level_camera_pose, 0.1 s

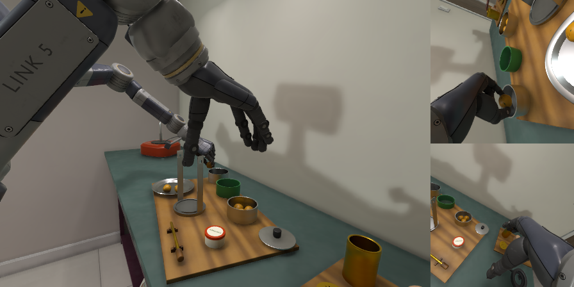R 13 69 324, 6 97 23, 86 -16 48, 96, tips 15 -12 123, 21 106 124, 4 106 125, -13 107 122, -28 104 102. L -18 264 905, 41 84 36, -70 4 71, 14, tips 15 -26 124, 15 -65 125, 7 -45 63, -10 -43 56, -22 -42 51. Base. Camera 360, 0 18 98, 100 -2 0
R503517331506597523586484548096t500500500i500500500m500500500r500500500l500500500 L496566476541584536430504571014t500500500i500500500m500500500r500500500l500500500 B500500500

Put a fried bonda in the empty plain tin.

L505567481534586537425501566000t500491498i501508498r500501500
